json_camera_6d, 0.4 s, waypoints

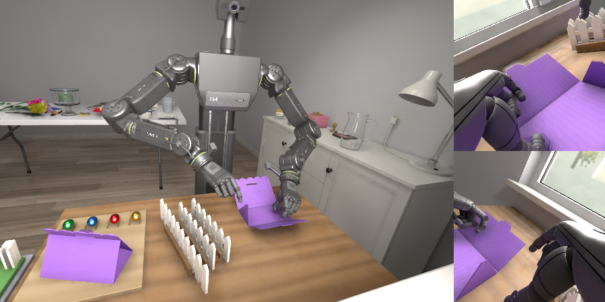R 12 132 613, 36 89 29, 61 0 -79, 45, tips 12 -1 105, 12 77 106, 5 37 62, -8 34 55, -18 33 50. L 157 202 666, -40 92 2, -8 -6 100, 31, tips 13 -9 91, 13 -69 91, 5 -37 62, -9 -33 56, -18 -33 50. Base. Camera 424, 7 -93 -35
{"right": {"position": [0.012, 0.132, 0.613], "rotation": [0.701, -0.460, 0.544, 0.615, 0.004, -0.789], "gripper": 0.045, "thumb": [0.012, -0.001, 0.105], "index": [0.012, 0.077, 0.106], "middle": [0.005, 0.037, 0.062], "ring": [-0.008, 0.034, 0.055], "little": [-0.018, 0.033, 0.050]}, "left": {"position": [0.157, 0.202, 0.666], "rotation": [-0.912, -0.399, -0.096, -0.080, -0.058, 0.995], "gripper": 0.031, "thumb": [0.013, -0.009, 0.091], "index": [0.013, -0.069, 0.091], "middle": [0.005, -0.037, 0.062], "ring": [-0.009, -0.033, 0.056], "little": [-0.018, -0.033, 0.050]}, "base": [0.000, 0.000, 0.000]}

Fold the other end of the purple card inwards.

{"right": {"position": [-0.045, 0.094, 0.591], "rotation": [0.532, -0.347, 0.772, 0.815, -0.035, -0.578], "gripper": 0.027, "thumb": [0.012, 0.012, 0.105], "index": [0.012, 0.066, 0.105], "middle": [0.005, 0.037, 0.062], "ring": [-0.008, 0.033, 0.055], "little": [-0.018, 0.033, 0.050]}, "left": {"position": [0.156, 0.205, 0.667], "rotation": [-0.912, -0.399, -0.093, -0.079, -0.051, 0.996], "gripper": 0.032, "thumb": [0.012, -0.008, 0.091], "index": [0.013, -0.069, 0.091], "middle": [0.005, -0.036, 0.063], "ring": [-0.008, -0.034, 0.055], "little": [-0.017, -0.033, 0.051]}, "base": [0.000, 0.000, 0.000]}
